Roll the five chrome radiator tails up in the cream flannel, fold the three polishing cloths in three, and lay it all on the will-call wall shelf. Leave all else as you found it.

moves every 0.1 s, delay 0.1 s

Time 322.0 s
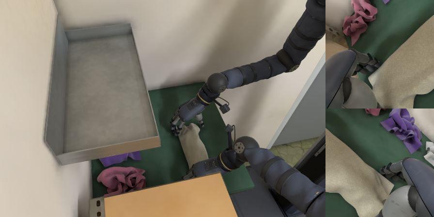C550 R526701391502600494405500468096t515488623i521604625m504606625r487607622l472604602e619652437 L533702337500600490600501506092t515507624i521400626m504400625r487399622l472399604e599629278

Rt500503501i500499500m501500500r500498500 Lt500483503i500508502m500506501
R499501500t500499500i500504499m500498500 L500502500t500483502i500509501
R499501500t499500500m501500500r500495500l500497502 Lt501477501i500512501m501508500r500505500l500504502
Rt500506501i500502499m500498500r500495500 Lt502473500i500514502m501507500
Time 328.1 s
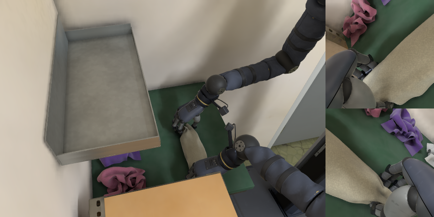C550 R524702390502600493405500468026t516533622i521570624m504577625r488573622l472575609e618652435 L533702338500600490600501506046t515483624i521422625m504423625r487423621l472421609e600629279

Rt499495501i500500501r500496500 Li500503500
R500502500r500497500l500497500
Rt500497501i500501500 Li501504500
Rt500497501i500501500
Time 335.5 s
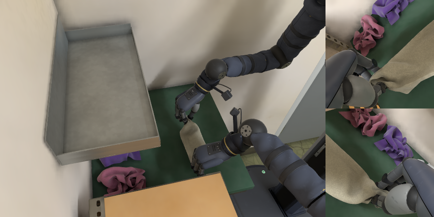C550 R522685389500600493408497460000t516541625i522554627m503552626r488547622l472549609e613651441 L533685342498600492600502502000t519450620i525438626m503448623r487447621l473446609e597624275

Ll500501500
hold
R501499500
hold
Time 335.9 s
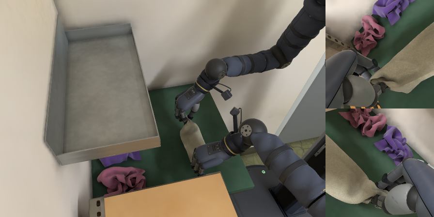C550 R522685389500600493408497460000t516541625i523554627m503552626r488547622l472549609e613651440 L533685342498600492600502502000t519449620i525438626m504448623r487448621l472447609e597624275

hold
hold
L501498501
hold
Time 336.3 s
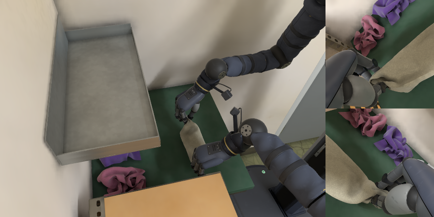C550 R522685389500600493408497460000t516541625i523554627m503552626r488547622l472549609e613651441 L533685342498600492600502502000t519449620i526438626m504448623r487448621l472447609e597624275

L501499500
hold
hold
hold
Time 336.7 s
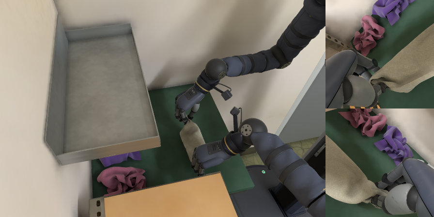C550 R522685389500600493408497460000t515541625i523554627m503552626r488547622l472549609e613651440 L533685342498600492600502502000t519449620i526438626m504448623r487448621l472447609e597625275

hold
hold
hold
hold
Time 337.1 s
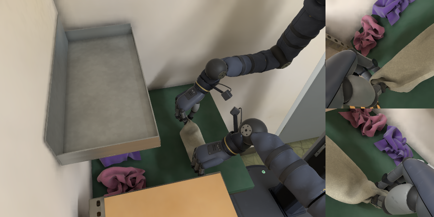C550 R522685389500600493408497460000t515541625i523554627m503552626r488547622l472549609e613651440 L533685342498600492600502502000t519449620i526438626m504448623r487448621l472447609e597625275

hold
hold
hold
hold
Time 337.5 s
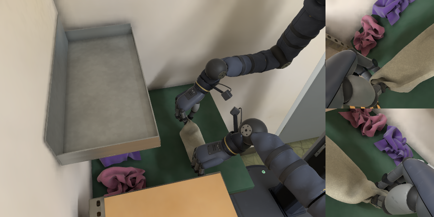C550 R522685389500600493408497460000t515541625i523554627m503552626r488547622l472549609e613651440 L533685342498600492600502502000t519449620i526438626m504448623r487448621l472447609e597625275

hold
hold
hold
hold
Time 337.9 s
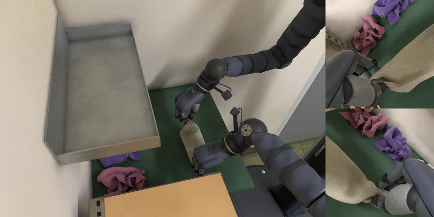C550 R522685389500600493408497460000t515541625i523554627m503552626r488547622l472549609e613651440 L533685342498600492600502502000t519449620i526438626m504448623r487448621l472447609e597625275

hold
hold
hold
hold
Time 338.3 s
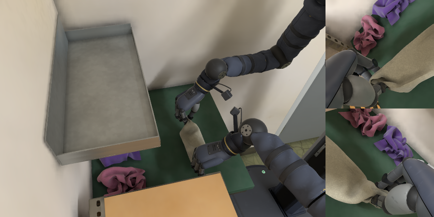C550 R522685389500600493408497460000t515541625i523554627m503552626r488547622l472549609e613651440 L533685342498600492600502502000t519449620i526438626m504448623r487448621l472447609e597625275

hold
hold
hold
hold
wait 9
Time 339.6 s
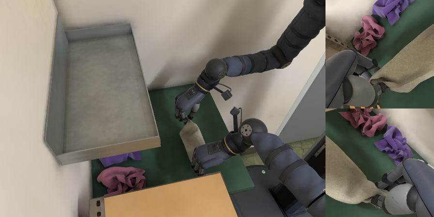C550 R522685389500600493408497460000t515541625i523554627m503552626r488547622l472549609e613651440 L533685342498600492600502502000t519449620i526438626m504448623r487448621l472447609e597625275

hold
hold
hold
hold
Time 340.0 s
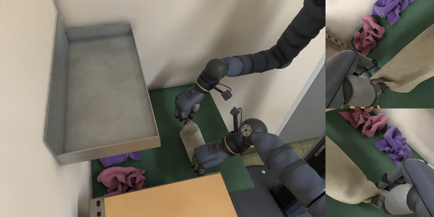C550 R522685389500600493408497460000t515541625i523554627m503552626r488547622l472549609e613651440 L533685342498600492600502502000t519449620i526438626m504448623r487448621l472447609e597625275

hold
hold
hold
hold
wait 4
